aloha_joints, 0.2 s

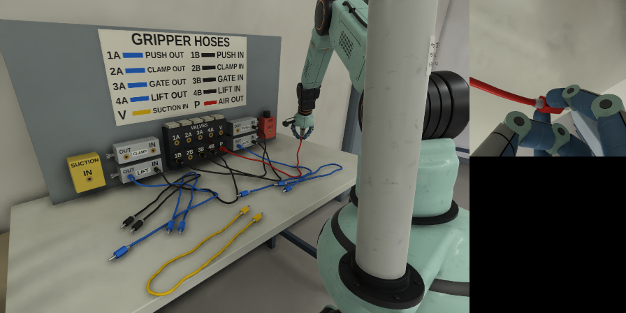R joints 39 48 84 -3 17 17, 501 -453 61, 28 -34 -90, 56 -70 44, 19, tips 0 28 102, 12 0 142, -12 0 142. Torso joints 281. Base. Camera -160 485 413, 72 -58 -37, -63 -78 -1
[0.678, 0.838, 1.467, -0.057, 0.291, 0.290, 0.13, 0.000, 0.028, 0.102, 0.012, 0.000, 0.142, -0.012, 0.000, 0.142, 0.281, 0.000, 0.000, 0.000]

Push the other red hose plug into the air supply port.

[0.684, 0.819, 1.484, 0.222, 0.288, -0.139, 0.03, 0.000, 0.028, 0.102, -0.005, -0.001, 0.132, 0.006, -0.002, 0.133, 0.281, 0.000, 0.000, 0.000]
